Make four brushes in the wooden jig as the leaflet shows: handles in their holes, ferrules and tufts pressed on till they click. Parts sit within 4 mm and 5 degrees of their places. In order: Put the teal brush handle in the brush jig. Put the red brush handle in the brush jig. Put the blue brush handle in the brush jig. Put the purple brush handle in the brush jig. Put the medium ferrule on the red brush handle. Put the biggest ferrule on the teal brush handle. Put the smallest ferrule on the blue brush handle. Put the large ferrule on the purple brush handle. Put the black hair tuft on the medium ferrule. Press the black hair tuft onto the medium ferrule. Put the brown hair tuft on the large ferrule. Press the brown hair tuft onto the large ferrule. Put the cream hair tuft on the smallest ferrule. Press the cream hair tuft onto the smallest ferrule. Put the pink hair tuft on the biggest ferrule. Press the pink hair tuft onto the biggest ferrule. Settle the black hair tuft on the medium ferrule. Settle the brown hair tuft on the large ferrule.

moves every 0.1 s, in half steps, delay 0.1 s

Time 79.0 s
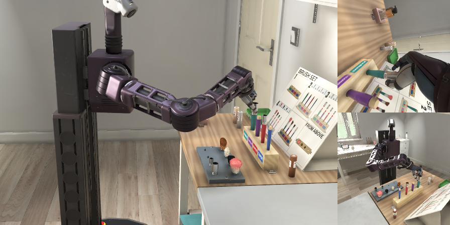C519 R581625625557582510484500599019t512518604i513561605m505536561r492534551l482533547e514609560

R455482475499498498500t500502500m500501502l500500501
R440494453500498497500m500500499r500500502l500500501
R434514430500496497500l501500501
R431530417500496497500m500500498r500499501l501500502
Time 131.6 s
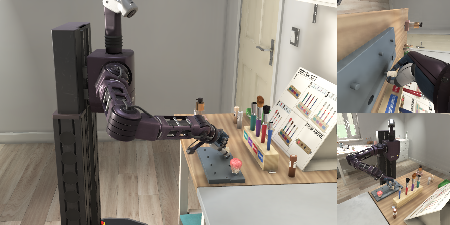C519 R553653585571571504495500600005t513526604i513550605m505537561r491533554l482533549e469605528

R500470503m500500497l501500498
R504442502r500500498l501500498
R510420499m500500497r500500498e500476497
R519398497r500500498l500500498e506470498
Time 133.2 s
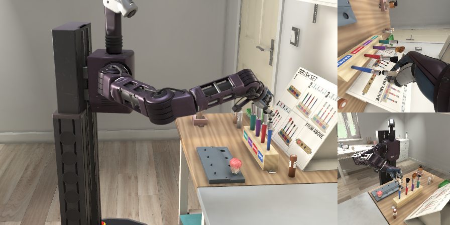C519 R586612577571570507494496600005t513527604i513550605m505538554r492535548l482535544e496596539

hold
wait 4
R496498501
hold
hold
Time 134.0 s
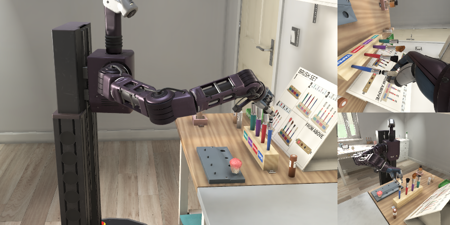C519 R586612577571570507494496600005t513527604i513550605m505538554r492535548l482535544e496596539

hold
R500502503
R503506503497500500500
R501510504
R500514503
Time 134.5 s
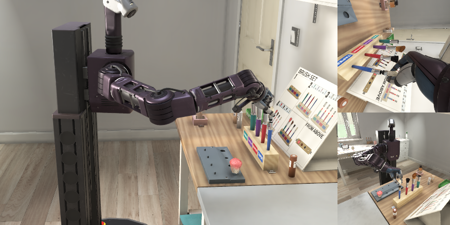C519 R587613577571570506494497600005t513527604i513550605m505538554r492535548l482535544e496596539

R497514503
R498512501
R498506501
R498502501
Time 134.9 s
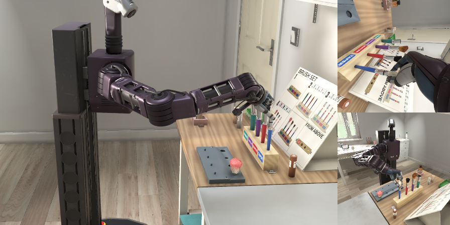C519 R587616577571570506494497600005t513527604i513550605m505538554r492535548l482535544e496597539

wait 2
Rt500504499i500497499
Rt501500500i500499500
Rt500498500i500502500
Rt500496500i500504500
Rt500496500i500504500
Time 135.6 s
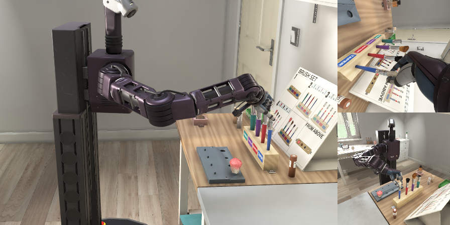C519 R587616577571570506494497600007t513525605i513551605m505538554r492535548l482535544e496598539

Rm500500501r500500501l500500501
Ri499502500m500499504r500498502l500500502
Rm500500504r500499505l500500503
R498498504500502500500t500493500i500508500m500499505l501498504
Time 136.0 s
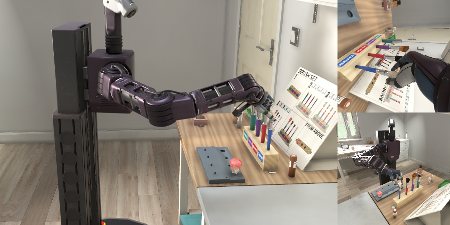C519 R587616577571570506494497600012t513522605i513556605m505537555r492534549l482535545e496598539

R500494503499504506500m500500504
R500490503499508514500m500499503r500500502l500499502
R501484502499512524500m500500502r500500502l500500501
R501486502498518533500l500500501
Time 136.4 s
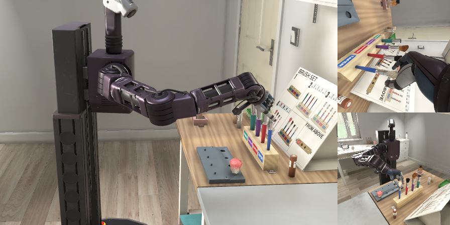C519 R587615577568573504497497600022t512516605i513563605m505537561r492534554l482533549e497597540

R503488497499520537500m500500501
R503496495499520537500
R503498495500518534500
R502504496499514527500
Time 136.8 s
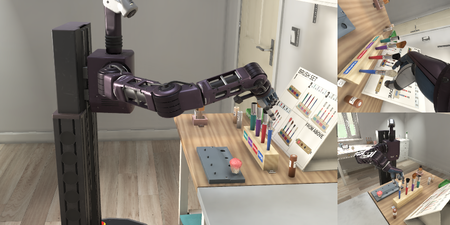C519 R587614576550586497509498600023t512515605i513564605m505536562r492534555l482533550e502592544

R500508497500510518500
R499514498499506511500
R500518500
R501522502
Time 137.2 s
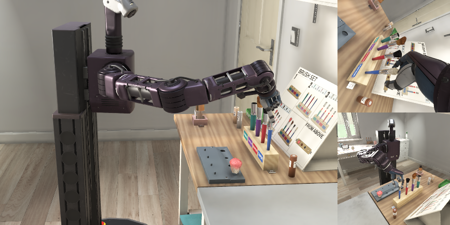C519 R587616575537593494517500599023t512515605i513564605m505536562r492534555l482533550e506590548

R503522500
R503524500
hold
R503522497
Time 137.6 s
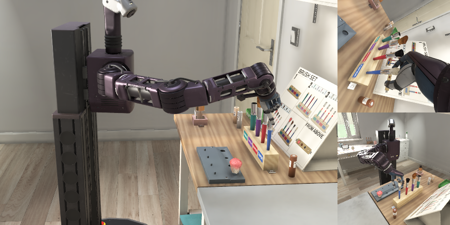C519 R587618575537593494517499599022t512515605i513564605m505536559r492534555l482533550e506591548

hold
hold
R502510499m500501505e496496498
R500498500
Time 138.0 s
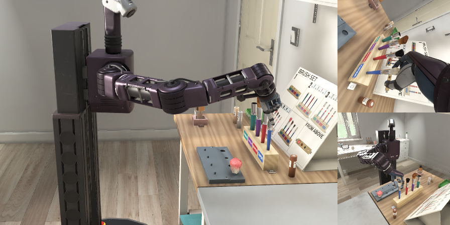C519 R587618575537593494517499599023t512515605i513564605m505536558r492534555l482533550e506591548

R498484501m499501506
R491470505m499501506
R466460510m500500504
R435464510500498497500t500494500i500506500m500500499
